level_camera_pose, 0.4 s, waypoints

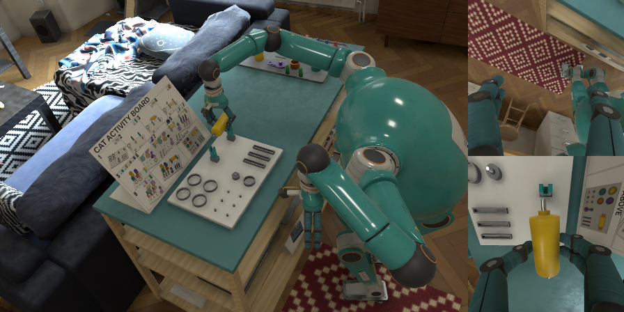R -190 991 1113, 1 100 0, -89 1 46, 36, tips 0 -27 145, 12 26 147, -12 27 146. L 76 916 614, 0 100 0, 14 0 99, 126, tips 0 75 145, 12 -74 147, -12 -74 147. Base. Camera 1923, -11 72 69, 99 14 0
R452748528501600500411501546036t500500500i500500500m500500500 L519729403500600500514500599126t500500500i500500500m500500500 B500500500

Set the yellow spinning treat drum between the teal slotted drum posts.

R450753523500600500414500551022t500516495i500487497m500488497
